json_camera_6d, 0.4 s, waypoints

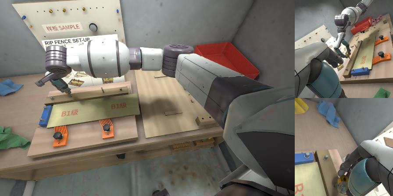R -431 -45 678, 0 60 80, -82 -46 34, 13, tips 21 40 153, 33 73 155, 9 74 154. L -710 94 443, 26 37 89, -71 70 -9, 119, tips 21 14 152, 30 -130 154, 6 -130 154. Base. Head -27 54. Camera 654, 0 -59 -81
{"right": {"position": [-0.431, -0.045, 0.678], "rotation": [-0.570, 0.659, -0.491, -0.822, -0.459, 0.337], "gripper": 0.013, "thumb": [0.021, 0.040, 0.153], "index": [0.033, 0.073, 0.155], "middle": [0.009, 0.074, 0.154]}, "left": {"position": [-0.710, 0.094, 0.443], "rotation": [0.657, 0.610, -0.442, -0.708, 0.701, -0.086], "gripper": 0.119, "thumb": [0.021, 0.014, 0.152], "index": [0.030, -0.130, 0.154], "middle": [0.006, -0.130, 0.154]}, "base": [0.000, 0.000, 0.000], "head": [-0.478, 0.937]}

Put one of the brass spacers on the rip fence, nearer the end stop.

{"right": {"position": [-0.431, -0.038, 0.685], "rotation": [-0.570, 0.659, -0.491, -0.822, -0.459, 0.337], "gripper": 0.000, "thumb": [0.021, 0.049, 0.151], "index": [0.032, 0.068, 0.153], "middle": [0.008, 0.069, 0.152]}, "left": {"position": [-0.710, 0.094, 0.443], "rotation": [0.657, 0.611, -0.442, -0.708, 0.701, -0.086], "gripper": 0.119, "thumb": [0.021, 0.014, 0.152], "index": [0.030, -0.130, 0.154], "middle": [0.006, -0.130, 0.154]}, "base": [0.000, 0.000, 0.000], "head": [-0.477, 0.937]}
